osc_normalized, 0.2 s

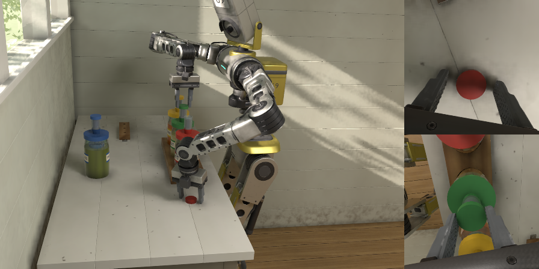R 264 -2 253, 0 0 -100, 99 11 0, 39. L 274 330 16, -14 -22 -97, -83 55 0, 64. Base. Camera 517 1670 750, -18 -92 -34, -98 18 5

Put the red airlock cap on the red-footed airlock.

[-0.001, 0.000, -0.010, 0.000, 0.000, 0.000, 0.48, 0.000, 0.000, 0.000, 0.000, 0.000, 0.000, -0.17, 0.000, 0.000, 0.000]
